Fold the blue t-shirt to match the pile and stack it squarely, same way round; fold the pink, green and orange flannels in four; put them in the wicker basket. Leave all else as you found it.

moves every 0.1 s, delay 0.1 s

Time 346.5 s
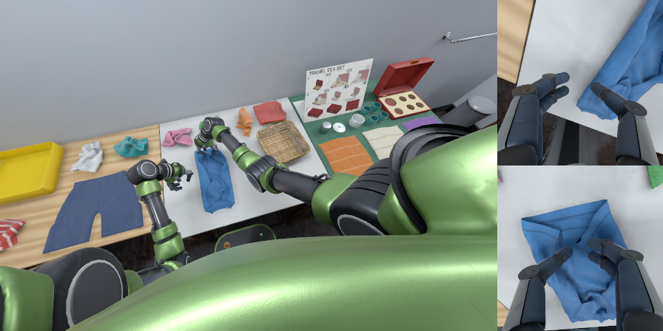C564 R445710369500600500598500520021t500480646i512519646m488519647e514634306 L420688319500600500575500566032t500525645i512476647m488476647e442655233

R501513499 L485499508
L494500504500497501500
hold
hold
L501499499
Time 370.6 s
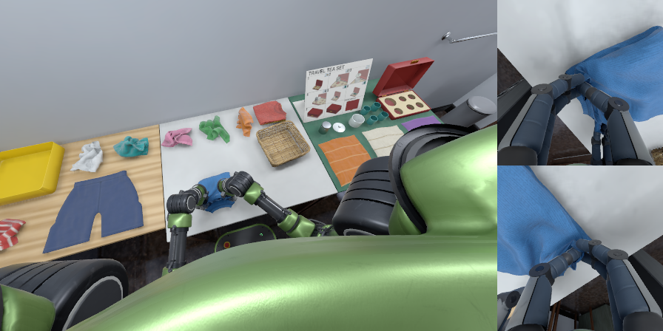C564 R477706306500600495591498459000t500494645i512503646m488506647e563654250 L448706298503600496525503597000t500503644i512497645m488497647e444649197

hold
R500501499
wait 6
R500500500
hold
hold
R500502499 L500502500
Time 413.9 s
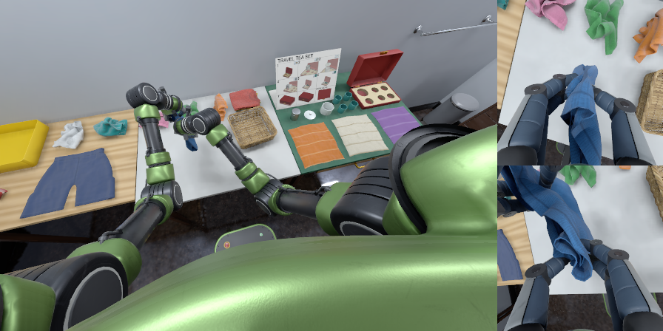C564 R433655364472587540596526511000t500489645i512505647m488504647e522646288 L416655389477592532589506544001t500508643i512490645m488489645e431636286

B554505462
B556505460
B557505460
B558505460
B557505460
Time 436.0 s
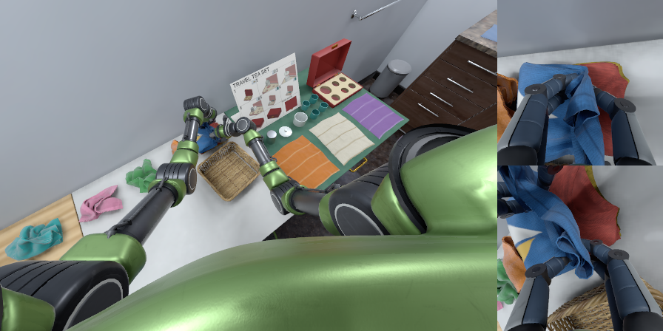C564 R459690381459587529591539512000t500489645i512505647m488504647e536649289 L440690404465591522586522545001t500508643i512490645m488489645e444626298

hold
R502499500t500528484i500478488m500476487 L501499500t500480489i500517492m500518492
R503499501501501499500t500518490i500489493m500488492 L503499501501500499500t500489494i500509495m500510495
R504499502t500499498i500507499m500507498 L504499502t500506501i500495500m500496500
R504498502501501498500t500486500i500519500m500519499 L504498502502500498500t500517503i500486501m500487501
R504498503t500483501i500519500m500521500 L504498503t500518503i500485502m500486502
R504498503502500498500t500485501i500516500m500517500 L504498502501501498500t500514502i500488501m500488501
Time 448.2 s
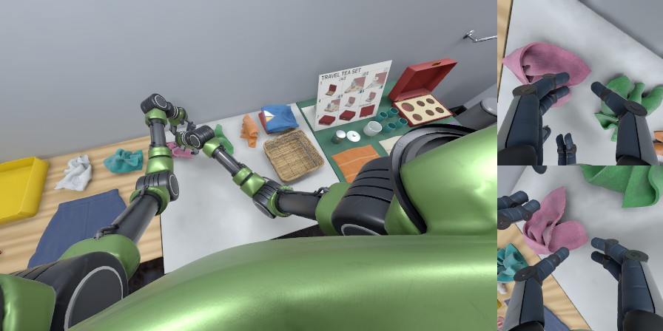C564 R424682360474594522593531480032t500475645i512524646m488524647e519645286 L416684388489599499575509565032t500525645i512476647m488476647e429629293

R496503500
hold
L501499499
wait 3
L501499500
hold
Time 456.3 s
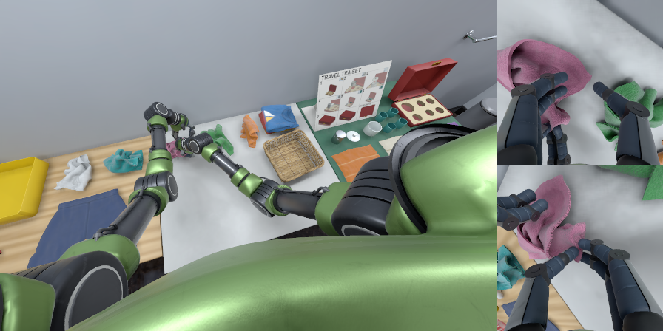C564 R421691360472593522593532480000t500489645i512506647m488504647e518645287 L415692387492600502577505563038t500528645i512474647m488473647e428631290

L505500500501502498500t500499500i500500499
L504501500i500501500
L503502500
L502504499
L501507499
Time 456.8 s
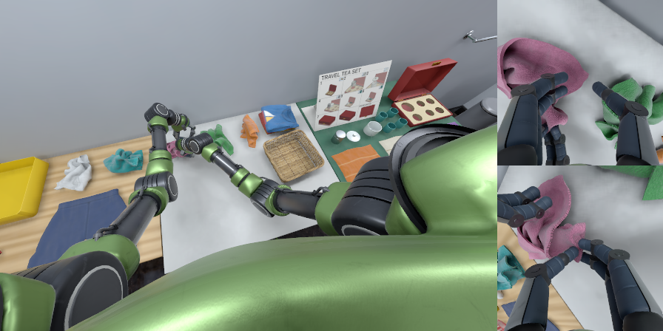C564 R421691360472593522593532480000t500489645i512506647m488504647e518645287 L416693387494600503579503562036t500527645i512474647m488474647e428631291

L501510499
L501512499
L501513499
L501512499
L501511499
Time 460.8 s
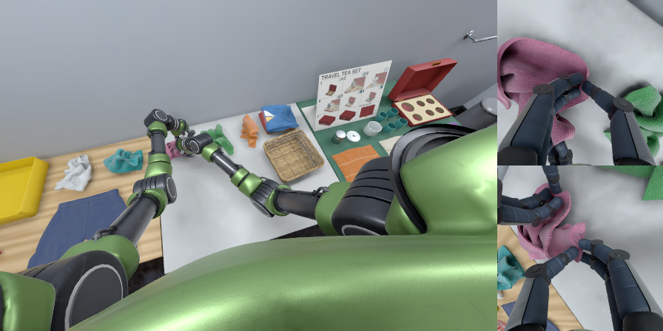C564 R421691360472593522593532480000t500489645i512506647m488504647e518645287 L413698384494600503579503562000t500510646i512496647m488495646e427632289

L498483498
L497484498
L497487498
L497489498
hold
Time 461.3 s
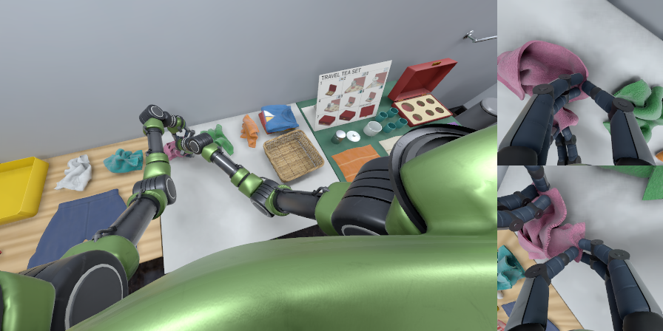C564 R421691360472593522593532480000t500489645i512506647m488504647e518645287 L411692384494600503579503562000t500510646i512496647m488495646e426633288

hold
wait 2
R501497499 L501497499
R501491499e499491501 L501491499e499490502
R501482499e499482501 L501482499e499481502
R501473499e499474502 L501472499e499473502
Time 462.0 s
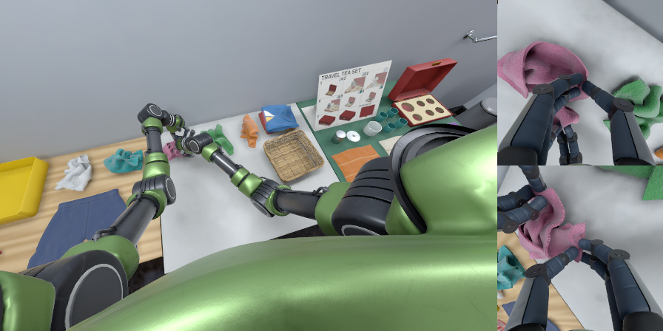C564 R421691360472593522593532480000t500489645i512506647m488504647e518644287 L411691384494600503579503562000t500510646i512496647m488495646e426632288

R501467499e499472502 L501466499e499471502
R501467499e499472502 L501467499e499471502
R501469499e499472502 L501469499e499472502
R501473500e499472502 L501473499e499471502
R501475500e499472502 L501475499e499471502
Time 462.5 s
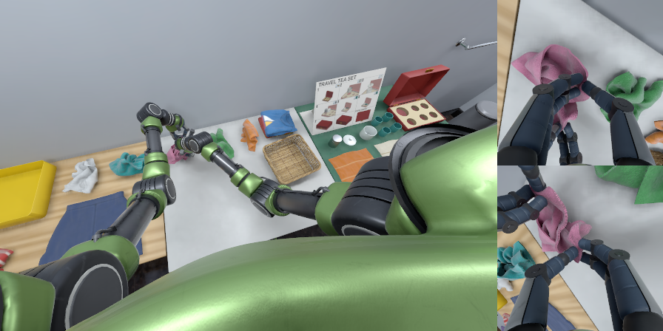C564 R421689360472593522593532480000t500489645i512506647m488504647e518644287 L411689384494600503579503562000t500510646i512496647m488495646e426631288

R501480500e499473502 L501480499e499472502
R501488499
hold
hold
hold
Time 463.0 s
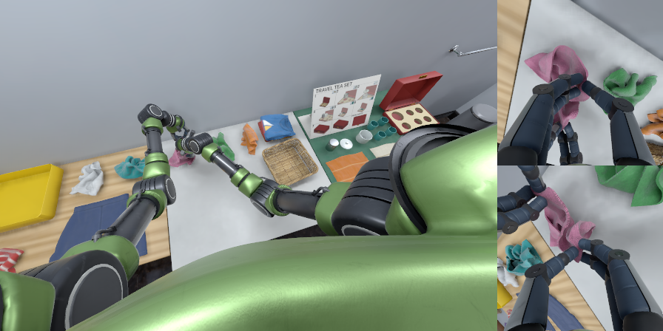C564 R421691360472593522593532480000t500489645i512506647m488504647e518645287 L411691384494600503579503562000t500510646i512496647m488495646e426633288

hold
R501498498 L500498498
R504496494 L498496494
R509493489500500499500 L495493488501499501500
R514489482500501497500 L492489481502498502500
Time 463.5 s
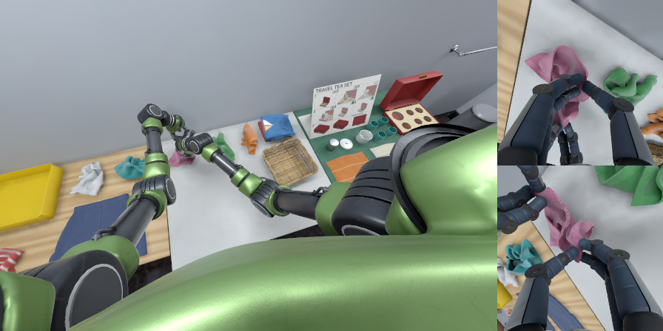C564 R421691359472593522592532480000t500489645i512506647m488504647e519646285 L411691383494600503579503562000t500510646i512496647m488495646e426634287

R519486477500501496500 L490485474502497502500
R523483473500502495500 L490483469502496502500
R526481473499502495500 L491481467502495502500
R528480474499502494500 L494481466502495503500
R529481476499502494500 L497481466502496503500
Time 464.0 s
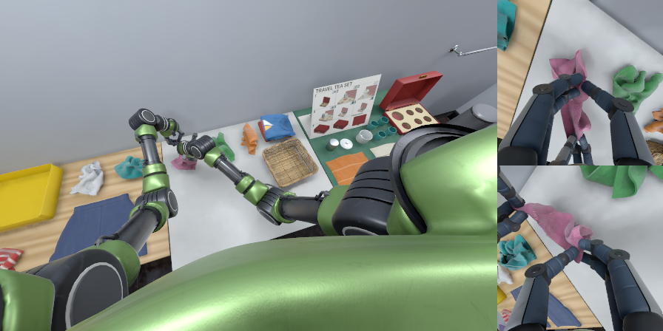C564 R430685349478595522594527478000t500490645i512506647m488504647e526650279 L406685372491599506575503566000t500510646i512496647m488495646e427642275

R529481479499503495500 L501481466502497502500
R530481481499505495500 L506480467503499501500
R531480484499507496500 L510480467503501499500
R533480485500510496500 L514480467504503498500
R534480487500511497500 L517480466504504497500
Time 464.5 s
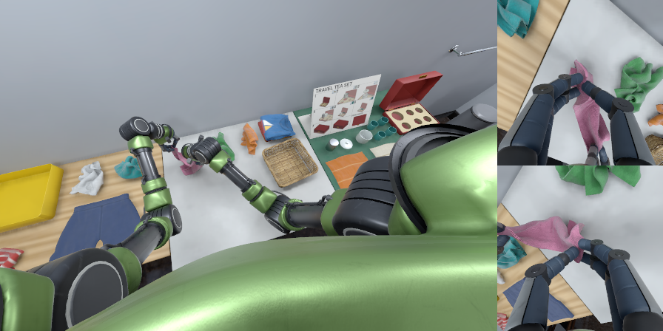C564 R442677341486597522594520472000t500490645i512506647m488504647e532652273 L407677359490599510574501568000t500510646i512496647m488495646e431648263

R535480489499511497500 L519480466504505497500
R536480491499511497500 L521480466504505497500
R537480492499511497500 L522480467505505497500
R537481493499512497500 L523481467505505497500
R537481493499511497500 L524481467504504496500
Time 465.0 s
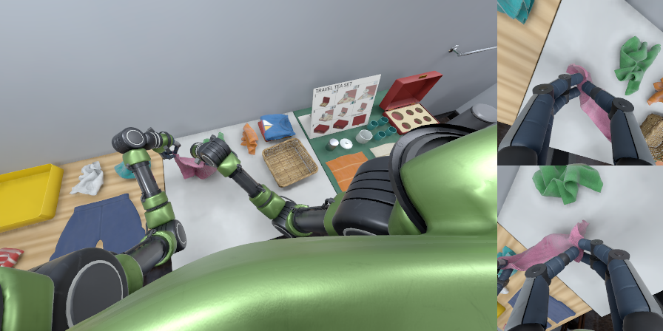C564 R457669337494597523589516457000t500490645i512506647m488504647e538654268 L415668345495598518578493562000t500510646i512496647m488495646e435652251

R536482493500510498500 L525482468504503497500
R536482493500507498500 L525483468503500497500
R535483492500502499500 L525484469502495498500
R535483493500497499500 L526484470501489498500
R535484493500493500500 L527484471500485499500
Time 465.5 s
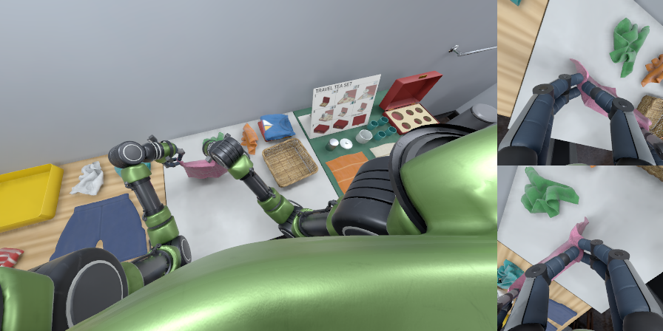C564 R472661334498597523584514448000t500490644i512506647m488504647e544655264 L425661332498597523578487562000t500510646i512496647m488495646e440655239

R534485493500492500500 L529484472500484499500
R532486494500492501500 L528486473500485499500
R529487494500493501500 L527487475500486499500
R525490496500494500500 L523490479500488499500
R519492497500495500500 L518492484500490499500
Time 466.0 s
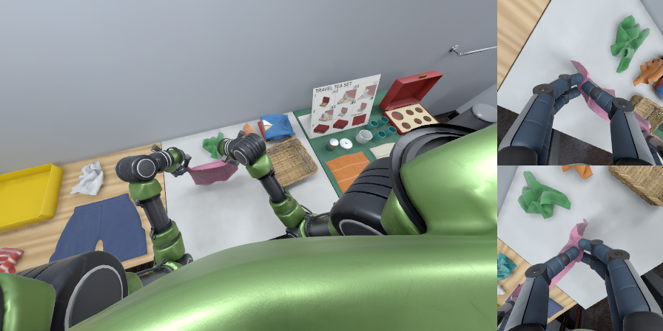C564 R485655332494597522589515458000t500490644i512506647m488504647e549655260 L436655321495597522562486577000t500510646i512496647m488495646e444655227

R512495498 L511495490
hold
hold
hold
hold
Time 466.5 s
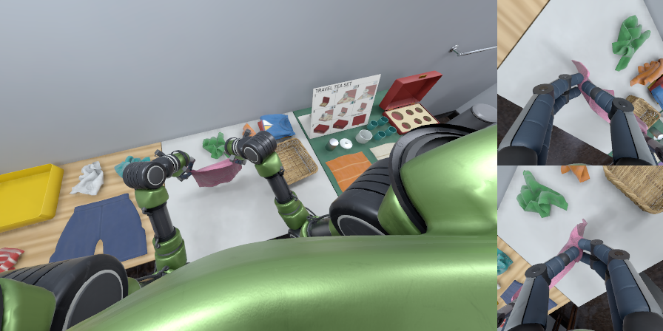C564 R488654332494597522591515461000t500490644i512506647m488504647e550655259 L440654318494598521557486581000t500510646i512496647m488495646e444655224

hold
hold
hold
hold
hold
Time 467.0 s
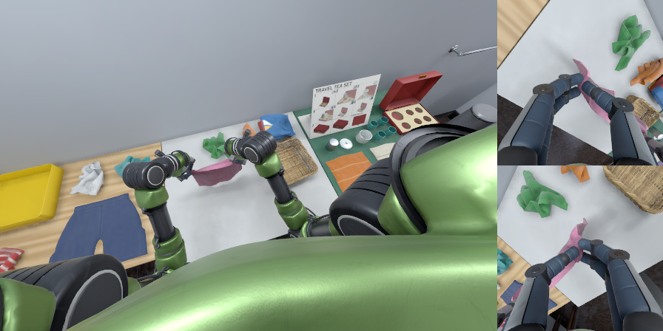C564 R488654332494597522591515461000t500490644i512506647m488504647e550655259 L440654318494598521557486581000t500510646i512496647m488495646e444655224

hold
hold
hold
hold
hold
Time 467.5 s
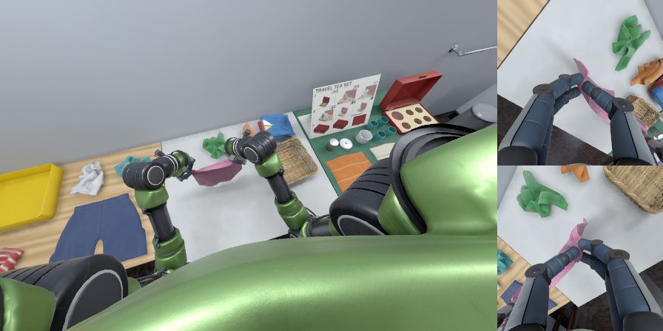C564 R488654332494597522591515461000t500490644i512506647m488504647e550655259 L440654318494598521557486581000t500510646i512496647m488495646e444655224

hold
hold
hold
hold
hold
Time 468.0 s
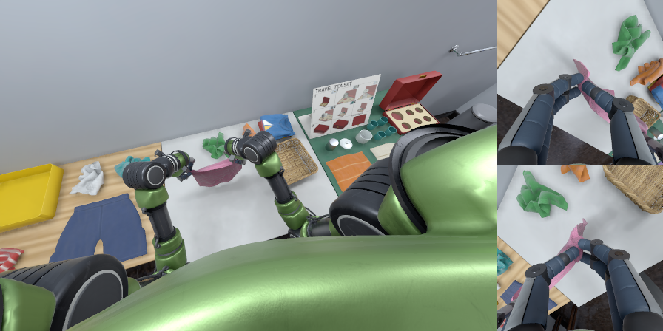C564 R488654332494597522591515461000t500490644i512506647m488504647e550655259 L440654318494598521557486581000t500510646i512496647m488495646e444655224

hold
hold
hold
hold
hold
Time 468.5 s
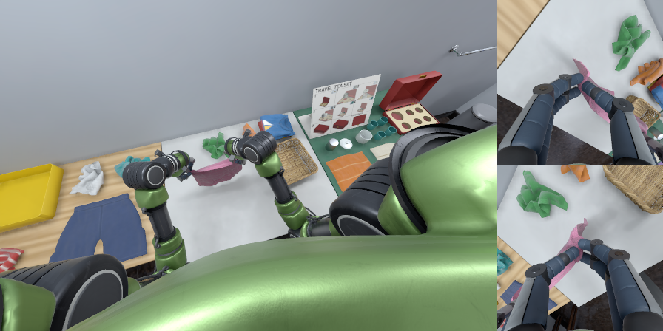C564 R488654332494597522591515461000t500490644i512506647m488504647e550655259 L440654318494598521557486581000t500510646i512496647m488495646e444655224

hold
hold
hold
hold
hold
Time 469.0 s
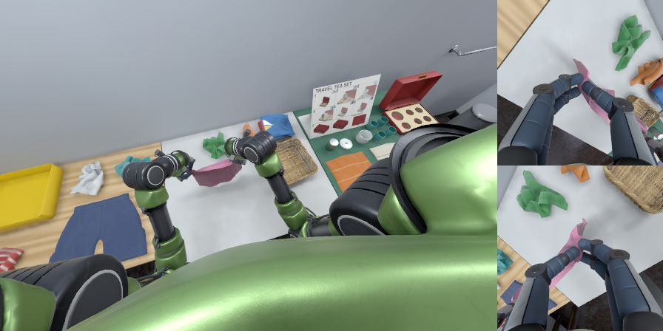C564 R488654332494597522591515461000t500490644i512506647m488504647e550655259 L440654318494598521557486581000t500510646i512496647m488495646e444655224

hold
hold
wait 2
R501504499 L500504499500499500500
R502509499499501500500 L499509498
R503516498499502500500 L499515497500498500500
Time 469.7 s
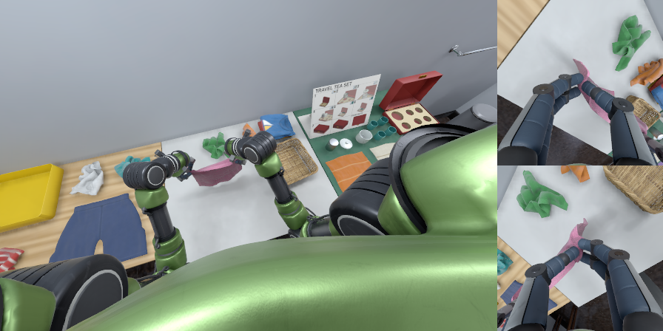C564 R489655332494597522591515461000t500490644i512506647m488504647e551655258 L440655318494598521556486581000t500510646i512496647m488495646e445655223

R503520497498502500500 L500519496499498500500
R503523495498503500500 L500523494499497499500
R504524493498503500500 L501524492499497499500
R505525490499503500500 L501525489499497499500
R506524487499503500500 L503524486498497499500
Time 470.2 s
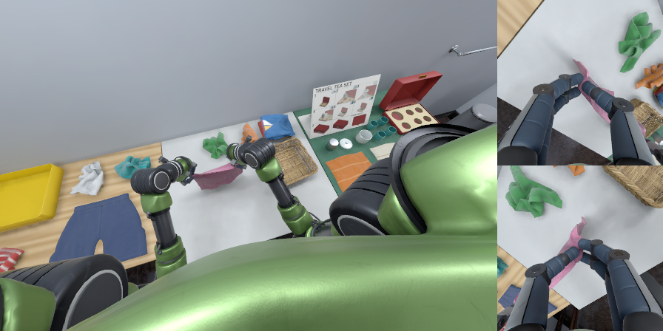C564 R490664330494598519589514457000t500490645i512506647m488504647e555655253 L440664316495598520553486584000t500510646i512496647m488495646e446654215

R506523483498503500500 L504523483498497499500
R507522482498503500500 L505522481498496499500
R507522481498503500500 L505522480498497499500
R507523481497503499500 L505522480498497499500
R506523481497503499500 L505522481497497499500
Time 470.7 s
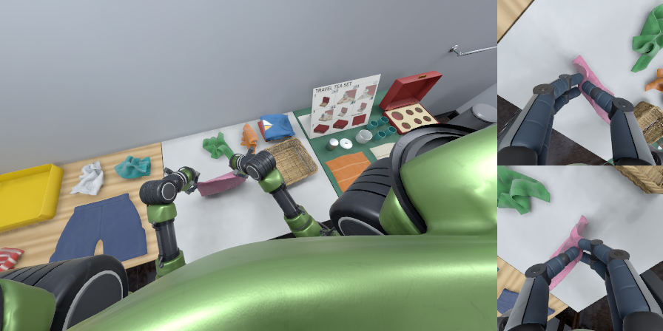C564 R492674323495599516587512453000t500490644i512506647m488504647e563653245 L442674309496599516549488586000t500510646i512496647m488495646e447651205

R506522482497503499500 L504522481497497499500
R506522482497503499500 L504522482497497499500
R506522482496503499500 L504522481497497499500
R506522481496503499500 L505521481496497499500
R507522481496502499500 L505521481496498499500
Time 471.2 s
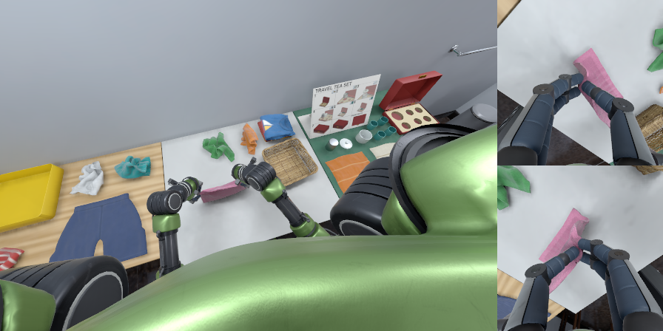C564 R494683316497599512585509449000t500490644i512506647m488504647e569651240 L444683301497599512545491589000t500510646i512496647m488495646e447648196

R507521481497502499500 L505521481496499499500
R507521482497501499500 L505522481
R506520482497501499500 L505520482497500499500
R506519484497500499500 L504519483497500500500
R505516486497500499500 L503515486
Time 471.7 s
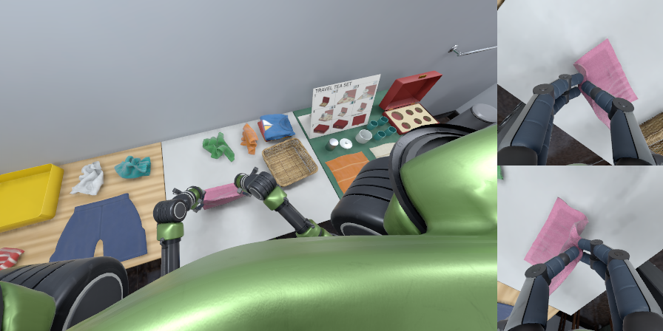C564 R496692308498600507585505447000t500490644i512506647m488504647e575649237 L446692294498600507544494590000t500510646i512496647m488495646e447645189

R504513489 L503512489498500500500
L502507493
hold
R501501499
hold
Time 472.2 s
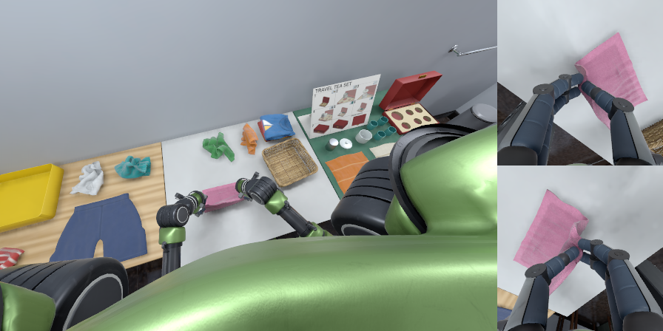C564 R497695305498600505585504447000t500490644i512506647m488504647e577648236 L447695291499600505544496590000t500510646i512496647m488495646e447644187

hold
L499500499
R500500502 L499500501
R499500505 L498500505499499500500
R498500510499501500500 L497501510499498500500
R497501515498501499500 L496502515498497500500
R496503519498501499500 L495503518498496499500
R495504521498501499500 L495503521498496499500
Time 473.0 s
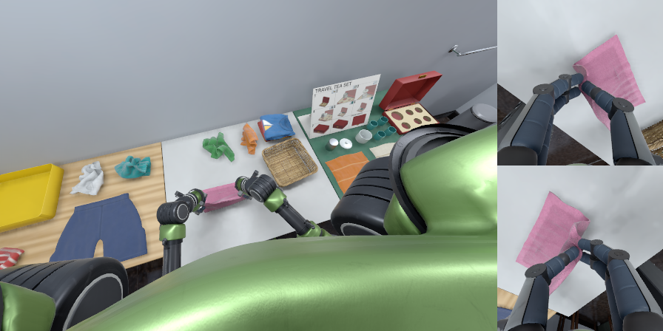C564 R496695309499600504584503447000t500490644i512506647m488504647e572650238 L446696295499600504542497591000t500510646i512496647m488495646e447647192

R495505522498502499500 L495505522498495499500
R495506522497502499500 L495506522498495500500
R495508521497503499500 L495508521497495500500
R495510521497503499500 L495510521497495500500
R495512520497503499500 L495512520497495499500
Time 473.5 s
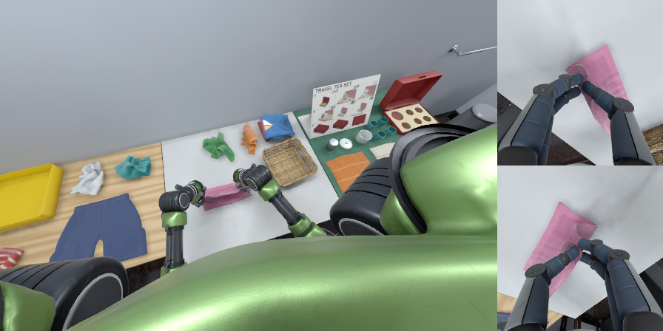C564 R494698317500600500583500444000t500490644i512506647m488504647e564653243 L444698303500600500536500593000t500510646i512497647m488495646e446651202

R496514519497503499500 L496513519497495499500
R496515518498503499500 L496514518497494499500
R497516516498504499500 L496515517498495500500
R498517514498504499500 L497517516498495500500
R498518513498504499500 L497518515498495500500
